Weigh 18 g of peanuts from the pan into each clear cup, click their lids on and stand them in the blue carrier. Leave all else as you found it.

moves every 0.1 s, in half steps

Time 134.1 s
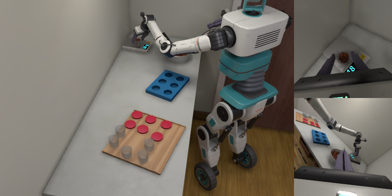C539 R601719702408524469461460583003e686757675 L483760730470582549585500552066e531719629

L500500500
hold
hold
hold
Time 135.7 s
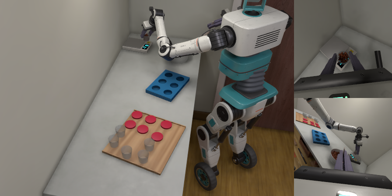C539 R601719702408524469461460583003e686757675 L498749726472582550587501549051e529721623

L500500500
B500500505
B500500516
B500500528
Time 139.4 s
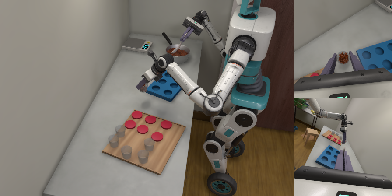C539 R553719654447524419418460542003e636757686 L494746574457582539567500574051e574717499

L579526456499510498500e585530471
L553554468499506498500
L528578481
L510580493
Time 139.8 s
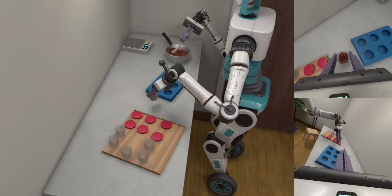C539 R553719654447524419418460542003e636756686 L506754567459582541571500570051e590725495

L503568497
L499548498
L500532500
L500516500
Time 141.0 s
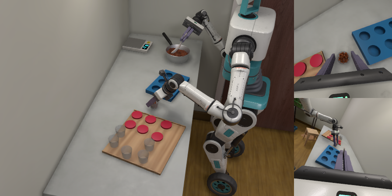C539 R553719654447524419418460542003e636756686 L507768567460582541571500571067e594729497

hold
L498492501
L498478501
L499458496
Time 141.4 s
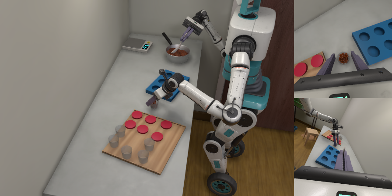C539 R553719654447524419418460542003e636756686 L506766567459582541571500571067e593728496

L498436492499498498500
L492434473499490496500
L482450445496478495503
L477474421496470493500
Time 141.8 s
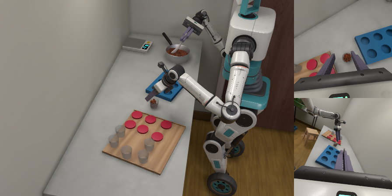C539 R553719655447524419418460542003e636756686 L505754562459583538567499575067e590723494

L474490410495466491500
L471500406495464491500
L470502405495464491504
L472502404495464491500
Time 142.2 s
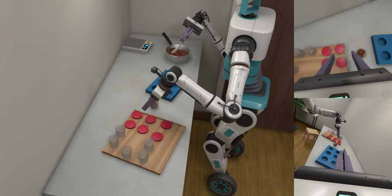C539 R553719654447524419418460542003e636756686 L499752542456587524545498589071e590720492

L474502403493464492500
L474504412494468493500
L477508421496472495500
L484514446496478495500
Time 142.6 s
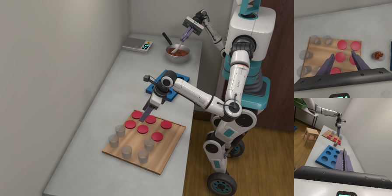C539 R553719654447524419418460542003e636756686 L493753520458590509519499598071e589717491

L493520475
L498516492
hold
hold
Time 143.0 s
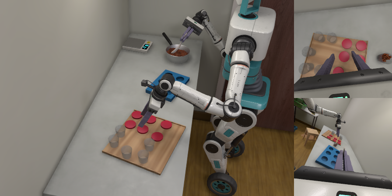C539 R553719654447524419418460542003e636756686 L492756517458591506514500599071e589717491

hold
hold
L500510500
L500520500
L498532501500498500500
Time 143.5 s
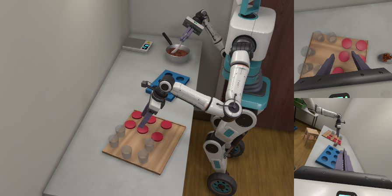C539 R553719654447524419418460542003e636756686 L492758517459591506514500599071e589718491

L496542501
L498550501e509524510
L498548501
L498536501
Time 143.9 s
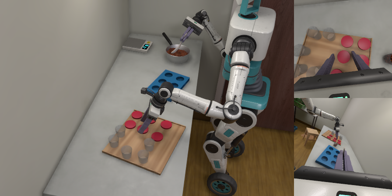C539 R553719654447524419418460542003e636757686 L492768517458591506513500599071e590722493

L498522501
L500512500
hold
hold
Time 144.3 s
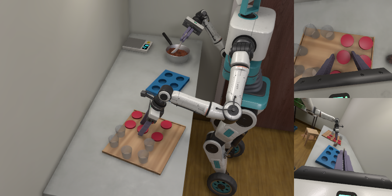C539 R553719654447524419418460542003e636756686 L491772517458591506513500599071e591723494

L500498500500500500497
L500500500500500500496
hold
L500500500
L500500500500500500497
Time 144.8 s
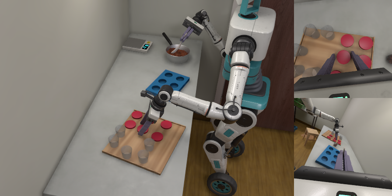C539 R553719654447524419418460542003e636756686 L491771517458591506513500599064e591723494

hold
L500500500500500500497
hold
L500500500500500500497
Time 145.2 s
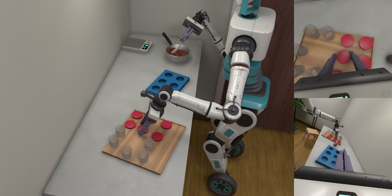C539 R553719654447524419418460542003e636756686 L491771517458591506513500599058e591723494

hold
L500500500500500500497
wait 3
L500488500
L501472502
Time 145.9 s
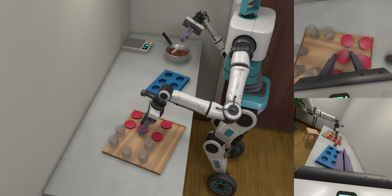C539 R553719654447524419418460542003e636756686 L491770517458591506513500599057e591723493

L503452503
L507438508
L522440531500498500500
L537454556
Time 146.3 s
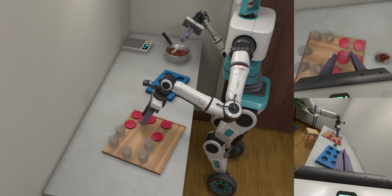C539 R553719654447524419418460542003e636756686 L495757522458591505513500599057e590719492

L549476573500498500500
L555492582500498500500
L556500586500498500500
L556502586500498500500
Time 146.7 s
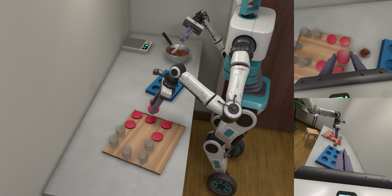C539 R553719654447524419418460542003e636756686 L507755540457590504511501599057e590720492

L556500584
L556500584502498499500e474506512
L552500579e468508518
L545500568501498498500
